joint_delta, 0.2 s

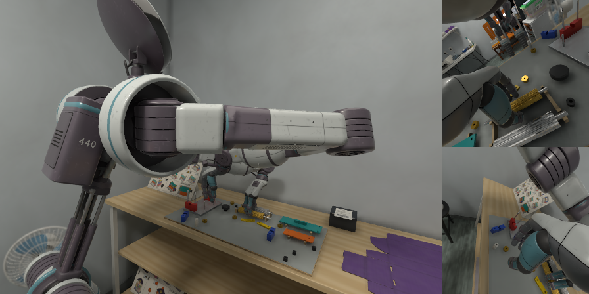R joints 111 41 -110 133 -124 43 -144, 460 39 175, -1 0 -100, 37 93 0, 29, tips 21 33 153, 30 83 155, 6 82 154. L joints 88 8 -80 49 99 -105 -128, 729 -12 46, -1 0 -100, 99 17 0, 38, tips 21 -29 153, 30 -87 155, 6 -87 155. Torso joints 508. Camera -242 -659 550, 73 67 -14, 68 -73 4

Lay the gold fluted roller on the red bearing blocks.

R500500500500500500500499t500500500i500501500m500500500 L496498499496495504496499t500500500i500500500m500500500
